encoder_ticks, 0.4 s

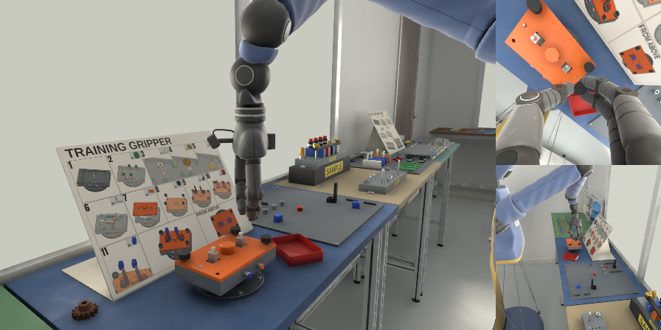R joints 123 6 -117 118 -58 18 -115, 583 105 125, 3 -3 -100, 69 -72 4, 11, tips 0 -18 176, 15 16 178, -15 16 178. Torso joints 663. Base. Camera 185 646 342, 59 -79 -19, -80 -60 -1
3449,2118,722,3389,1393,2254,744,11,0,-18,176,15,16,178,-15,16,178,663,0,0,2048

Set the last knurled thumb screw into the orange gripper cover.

3476,2021,751,3344,1432,2286,471,0,0,-9,173,15,9,176,-15,9,175,664,0,0,2048
